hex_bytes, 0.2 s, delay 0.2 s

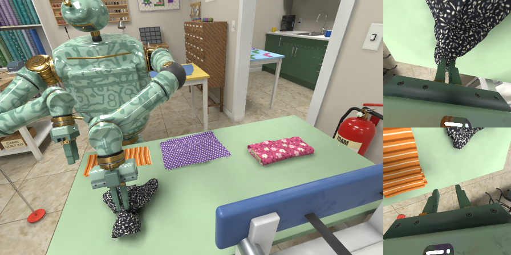R -442 417 519, 9 93 -36, 31 -37 -88, 40. L -216 444 341, 9 94 -33, 97 0 25, 9. Base. Camera 1338, -3 51 86, 100 5 0

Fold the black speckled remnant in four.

800800800800800800A2F81E8028CF80C7CB7FCF5C800800800
